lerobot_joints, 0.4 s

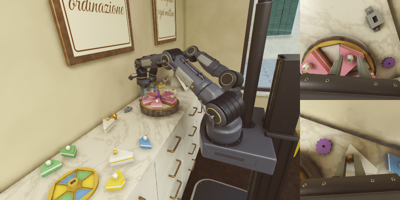R joints 21 58 23 47 -31 58 -27, 707 -320 74, 32 15 -94, 41 -91 0, 18. L joints -35 70 -17 39 -3 81 83, 599 -71 118, 1 1 -100, 83 -56 0, 35. Torso joints 571. Base. Camera 34 826 516, 46 -80 -38, -88 -47 -8
{"right_j1.pos": 20.5, "right_j2.pos": 57.9, "right_j3.pos": 22.8, "right_j4.pos": 47.5, "right_j5.pos": -30.6, "right_j6.pos": 58.3, "right_j7.pos": -27.0, "right_grip.pos": 16, "left_j1.pos": -34.6, "left_j2.pos": 70.0, "left_j3.pos": -17.1, "left_j4.pos": 39.5, "left_j5.pos": -2.5, "left_j6.pos": 80.7, "left_j7.pos": 83.5, "left_grip.pos": 32, "t1.pos": 571.0, "forward.pos": 0.0, "left.pos": 0.0, "turn_left.pos": 0.0}

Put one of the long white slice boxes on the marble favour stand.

{"right_j1.pos": 4.8, "right_j2.pos": 44.4, "right_j3.pos": 10.8, "right_j4.pos": 65.3, "right_j5.pos": -35.6, "right_j6.pos": 53.5, "right_j7.pos": 23.2, "right_grip.pos": 13, "left_j1.pos": -28.1, "left_j2.pos": 65.7, "left_j3.pos": -17.7, "left_j4.pos": 41.9, "left_j5.pos": -6.3, "left_j6.pos": 78.9, "left_j7.pos": 68.0, "left_grip.pos": 38, "t1.pos": 571.7, "forward.pos": 0.0, "left.pos": 0.0, "turn_left.pos": 0.0}
